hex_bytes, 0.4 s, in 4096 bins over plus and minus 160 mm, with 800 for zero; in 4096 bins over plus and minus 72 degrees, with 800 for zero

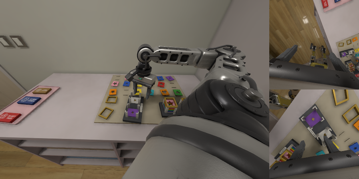R 36 327 350, -3 100 -5, -84 0 55, 64. L -470 -24 41, 0 100 0, 64 0 77, 110. Base. Head -50 40. Camera 1315, 0 64 76, 100 0 0

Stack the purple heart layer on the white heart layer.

3577A67D47AE863B486B3800800800800800800000800800800800800
